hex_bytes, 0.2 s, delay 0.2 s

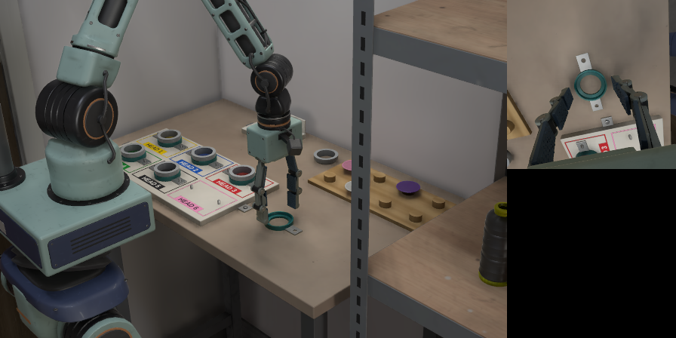R 11 834 1421, 1 100 0, -75 0 -66, 71. Base. Camera 876, -2 47 88, 100 5 0

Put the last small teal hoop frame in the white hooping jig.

7FD7FF8737FE7FD81A7B9800800800
